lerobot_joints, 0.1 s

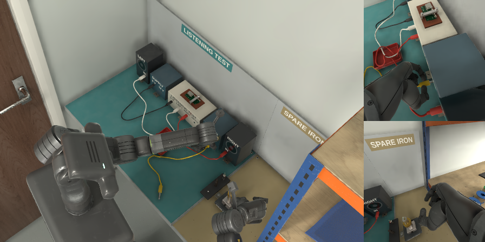R joints 47 46 -61 120 19 -70 112, 496 -118 1004, 32 56 -77, 87 -50 0, 11, tips 17 29 106, 18 65 108, 6 44 75, -10 40 66, -22 39 59. L joints 37 8 -27 69 2 -95 136, 573 192 834, 43 -29 -86, 25 -87 42, 1, tips 15 -35 105, 22 -57 108, 7 -45 62, -10 -43 56, -22 -42 51. Torso joints 377. Base. Camera -63 -465 2311, 34 46 -82, 85 -53 5
{"right_j1.pos": 46.5, "right_j2.pos": 45.7, "right_j3.pos": -60.7, "right_j4.pos": 120.4, "right_j5.pos": 19.4, "right_j6.pos": -69.6, "right_j7.pos": 112.5, "right_grip.pos": 11, "right_thumb_x.pos": 17.2, "right_thumb_y.pos": 28.8, "right_thumb_z.pos": 106.1, "right_index_x.pos": 17.7, "right_index_y.pos": 65.3, "right_index_z.pos": 108.1, "right_middle_x.pos": 6.0, "right_middle_y.pos": 43.8, "right_middle_z.pos": 74.6, "right_ring_x.pos": -9.9, "right_ring_y.pos": 40.2, "right_ring_z.pos": 66.0, "right_little_x.pos": -21.7, "right_little_y.pos": 39.4, "right_little_z.pos": 59.3, "left_j1.pos": 37.0, "left_j2.pos": 7.9, "left_j3.pos": -27.1, "left_j4.pos": 68.9, "left_j5.pos": 2.1, "left_j6.pos": -95.1, "left_j7.pos": 135.6, "left_grip.pos": 1, "left_thumb_x.pos": 14.9, "left_thumb_y.pos": -34.9, "left_thumb_z.pos": 105.4, "left_index_x.pos": 21.8, "left_index_y.pos": -57.2, "left_index_z.pos": 108.5, "left_middle_x.pos": 6.6, "left_middle_y.pos": -44.9, "left_middle_z.pos": 62.1, "left_ring_x.pos": -10.2, "left_ring_y.pos": -43.2, "left_ring_z.pos": 55.9, "left_little_x.pos": -22.2, "left_little_y.pos": -41.9, "left_little_z.pos": 50.8, "t1.pos": 377.0, "forward.pos": 0.0, "left.pos": 0.0, "turn_left.pos": 0.0}

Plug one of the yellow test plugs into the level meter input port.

{"right_j1.pos": 46.6, "right_j2.pos": 45.6, "right_j3.pos": -60.8, "right_j4.pos": 120.2, "right_j5.pos": 19.4, "right_j6.pos": -69.5, "right_j7.pos": 112.4, "right_grip.pos": 11, "right_thumb_x.pos": 17.2, "right_thumb_y.pos": 28.6, "right_thumb_z.pos": 106.2, "right_index_x.pos": 16.9, "right_index_y.pos": 65.4, "right_index_z.pos": 107.3, "right_middle_x.pos": 5.7, "right_middle_y.pos": 43.9, "right_middle_z.pos": 74.4, "right_ring_x.pos": -10.2, "right_ring_y.pos": 40.2, "right_ring_z.pos": 66.6, "right_little_x.pos": -21.5, "right_little_y.pos": 39.5, "right_little_z.pos": 59.3, "left_j1.pos": 39.2, "left_j2.pos": 7.4, "left_j3.pos": -26.9, "left_j4.pos": 65.4, "left_j5.pos": 2.1, "left_j6.pos": -93.3, "left_j7.pos": 134.8, "left_grip.pos": 0, "left_thumb_x.pos": 19.9, "left_thumb_y.pos": -51.9, "left_thumb_z.pos": 96.9, "left_index_x.pos": 21.7, "left_index_y.pos": -39.7, "left_index_z.pos": 96.7, "left_middle_x.pos": 6.7, "left_middle_y.pos": -45.5, "left_middle_z.pos": 61.3, "left_ring_x.pos": -10.5, "left_ring_y.pos": -43.0, "left_ring_z.pos": 55.0, "left_little_x.pos": -21.9, "left_little_y.pos": -42.4, "left_little_z.pos": 50.2, "t1.pos": 377.0, "forward.pos": 0.1, "left.pos": 0.0, "turn_left.pos": 0.0}
